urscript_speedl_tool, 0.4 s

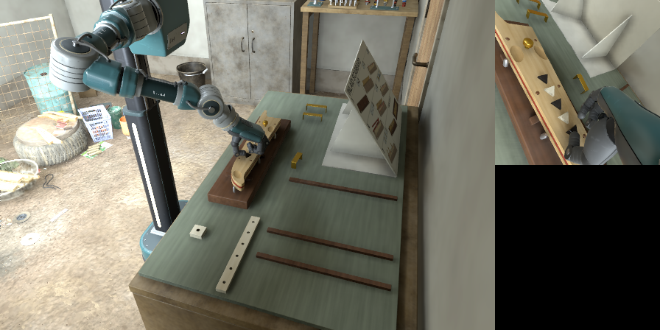R -19 628 907, -1 100 0, 98 1 21, 13, tips 18 27 107, 17 66 108, 6 43 74, -10 40 66, -21 39 60. Base. Camera 700, -3 59 81, 100 4 0

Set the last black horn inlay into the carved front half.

speedl(in_tool([0.001, -0.016, -0.004, 0.00, 0.00, 0.00]), a=5)
rq_move(226)
set_thumb([0.000, 0.002, -0.002])
set_index([0.000, 0.000, 0.000])
set_middle([0.000, 0.000, 0.000])
set_ring([0.000, 0.000, 0.000])
set_little([0.000, 0.000, 0.000])
set_base([0.000, 0.000, 0.000])
